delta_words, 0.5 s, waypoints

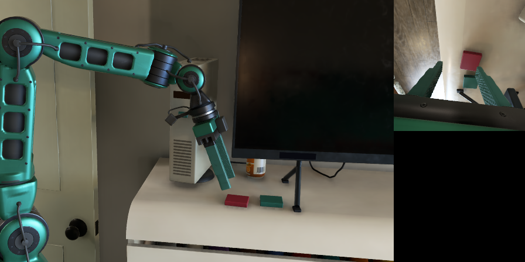R 90 401 1083, 37 93 -8, 20 1 98, 73. Camera 478, 1 25 97, 100 -3 0

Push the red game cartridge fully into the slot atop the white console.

R right 7 down 34 away 26 tipaway 0
